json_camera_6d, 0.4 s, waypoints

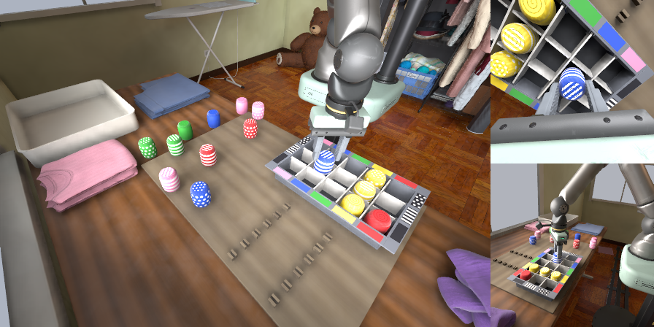R 199 -21 536, 1 73 69, -100 -1 3, 41. Camera 450, -1 -73 -69
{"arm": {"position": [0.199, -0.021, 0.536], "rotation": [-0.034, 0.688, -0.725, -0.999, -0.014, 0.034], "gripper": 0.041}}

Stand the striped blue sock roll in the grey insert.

{"arm": {"position": [0.199, -0.003, 0.554], "rotation": [-0.035, 0.686, -0.727, -0.999, -0.016, 0.034], "gripper": 0.031}}
